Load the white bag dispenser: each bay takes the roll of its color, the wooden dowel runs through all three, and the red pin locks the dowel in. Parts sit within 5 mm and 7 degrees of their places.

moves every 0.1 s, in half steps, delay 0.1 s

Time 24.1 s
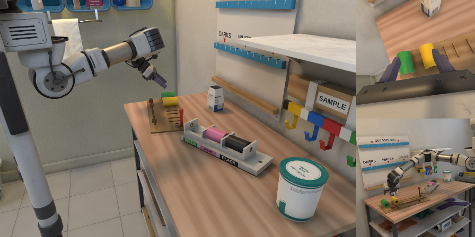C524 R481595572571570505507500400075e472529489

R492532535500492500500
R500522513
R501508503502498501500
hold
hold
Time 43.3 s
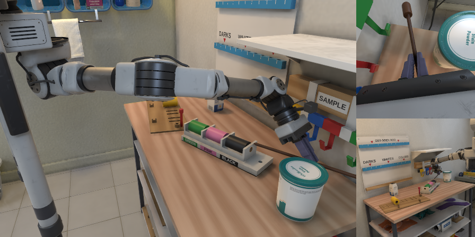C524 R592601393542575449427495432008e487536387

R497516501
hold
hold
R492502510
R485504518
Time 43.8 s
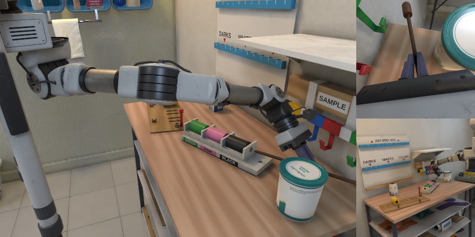C524 R592605393543573447427494432008e488538388

R482506521501500503500
R481506519503500503500
R479508522503500503500
R476508525506500502500
R467512537508500503500
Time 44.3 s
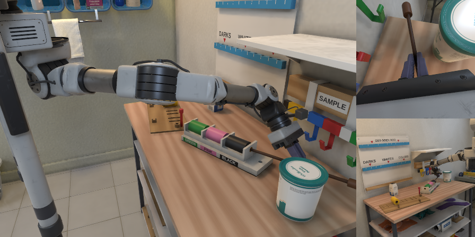C524 R587606398542575448427494432008e487538387

R457512544509500503500
R449512552509500503500
R449510554508500501500
R449508554507500498500
R451504553507500498500
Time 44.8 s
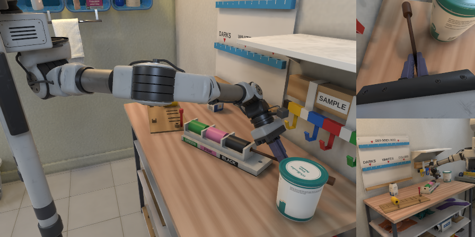C524 R577609409541579454427498431008e486537384

R457502544
R466502535
R473504527502500501500e501494503
R479506524503500503500e502494505
R480506520503500503500
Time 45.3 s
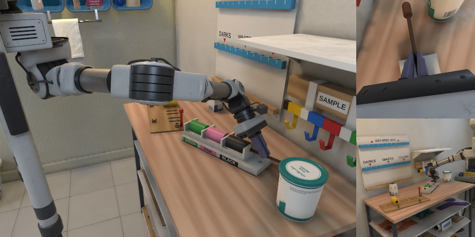C524 R567610420542580457427500431008e485536383

R482506519503500503500
R487506512
hold
hold
hold
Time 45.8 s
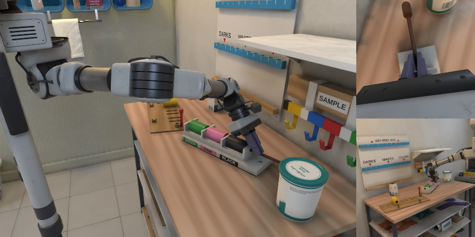C524 R564610424541581458427501431008e485535383

R499506502501500503530
hold
hold
hold
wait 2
R507500492
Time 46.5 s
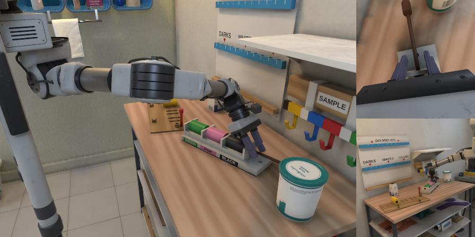C524 R563610424540581458427500431038e485536383

R518498481499500502500
R534498463501500504500
R548500449501500504500
R556504439500500506500
R558504438498500506500
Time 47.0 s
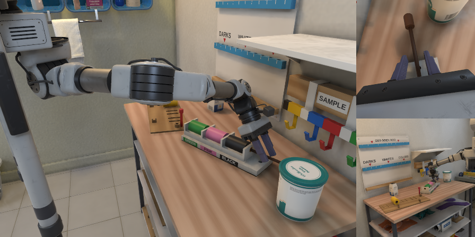C524 R571610416538583458427499431038e485536383

R558502438498500506500
R558502440499500504500
R549502447499500504500
R537502462
R523500478499500502500
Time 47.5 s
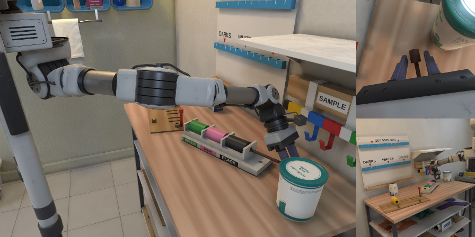C524 R585611401534584457427494432038e487540386

R510500491
hold
hold
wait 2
R500498500500500500491
R500496500500500500462
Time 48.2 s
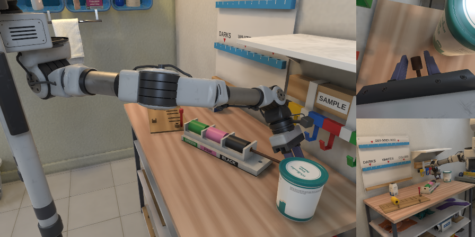C524 R587611399533584457427494432038e488541388

hold
hold
hold
hold
hold
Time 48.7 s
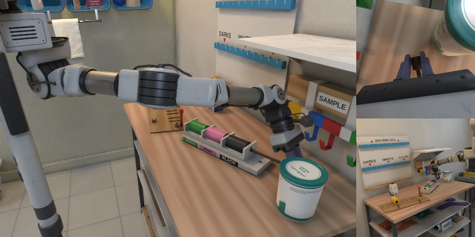C524 R586611399533584457427494432021e488541388

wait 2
R492496510499500496500
R481492523500498494500
R468492535500498494500
R459496543501500496500
R455500548
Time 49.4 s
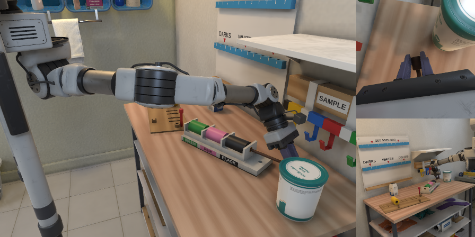C524 R583610403536583457428496431021e487539385

R453500549503500499500
R451500553503500497500
R449500552503500497500
R456500546503500499500
R463500538503500499500
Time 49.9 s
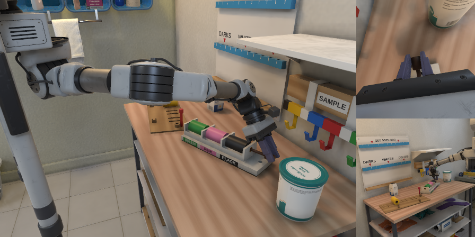C524 R571609416539583459428500431021e485536382

R473500528
R479500522
R483500517
R486500516
hold
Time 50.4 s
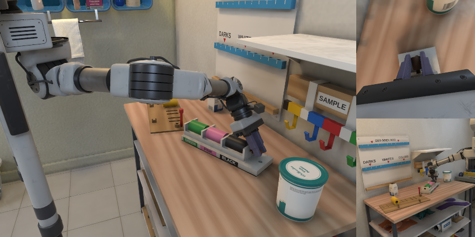C524 R564609423539583460428501431021e485535382

R497500503
hold
hold
R500500500500500500517
hold
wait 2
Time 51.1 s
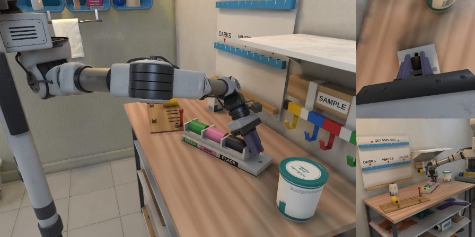C524 R563609424539583460428501431023e485535383

hold
hold
hold
hold
hold
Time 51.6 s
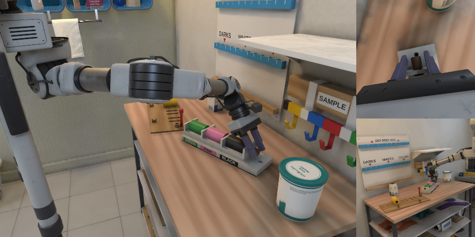C524 R563609424539583460428501431038e485535383

R493484508
R483468517
R469450533500498500500
R456446546500492500500
R442456562499484497500
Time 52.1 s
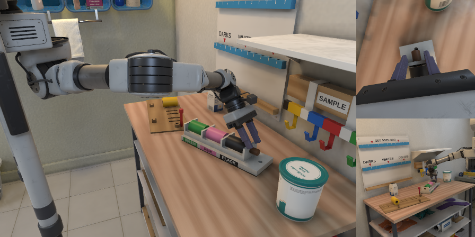C524 R559602429540583460428501430038e484532383

R432472571497476497500
R427484578497472497500
R427486580497470497500
R425488579497470497500
R425486579497470497500
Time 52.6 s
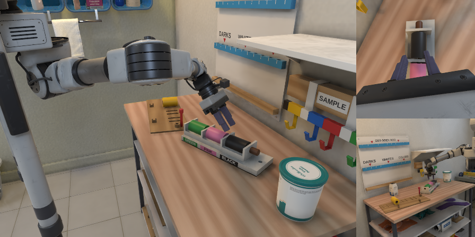C524 R541596448551580468446501416038e484525384

R427486580498470495500
R425486579498470495500
R424488581498470495500
R424486581498470495503e518484549
R424486581499470496500e518486557
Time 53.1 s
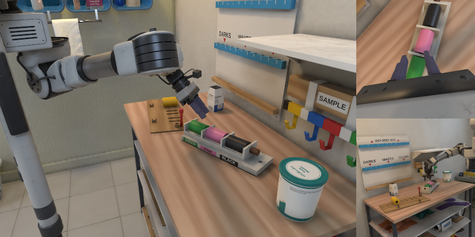C524 R522592468561577481470501405038e487522392

R425486579499470496500e517488559
R424488581499470496500e518492562
R426488582499470496500
R429490579499472496500
R438496571499474496500
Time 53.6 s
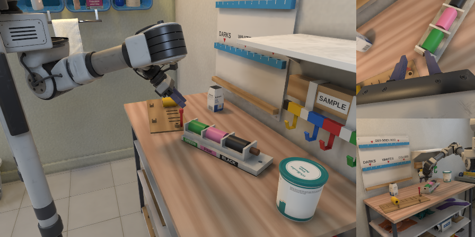C524 R503589489568574498496500400041e492519408

R465510551501482496500
R490522528501490498500
R502518511
R501508504500498500500
R500500500
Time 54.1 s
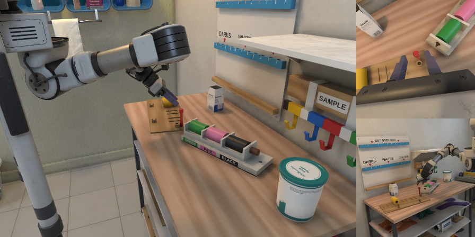C524 R497592498569572505507500400041e494521419

hold
R503502499
R510516502
R518530502500500500495
R525540502
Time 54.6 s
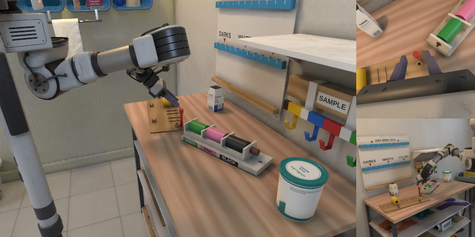C524 R498594498569572506508501400041e494522419

R526540503500500500492
R522536504
R518528502
R510516502
hold
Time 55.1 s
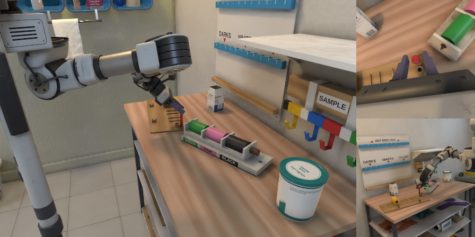C524 R504602499569572506507500400033e496527419

R500500500
R498500499500500500479
hold
hold
hold
hold
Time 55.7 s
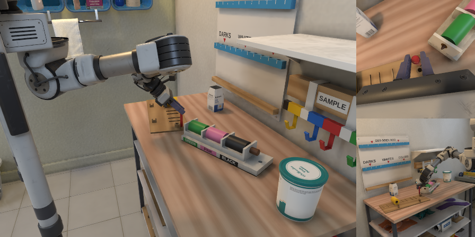C524 R504602499569572506508501400018e496528419

hold
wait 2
R500482500
R500460500
R503436499e489454483
R505422491
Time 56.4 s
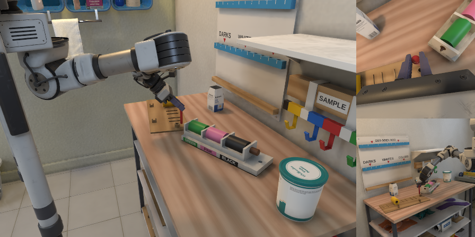C524 R503597499569572506508501400018e495525418

R513418475500502500500
R523426453500504500500
R534450429500506500500e474492408
R543476411500506500500e472520390
R548496402500506500500e464524387
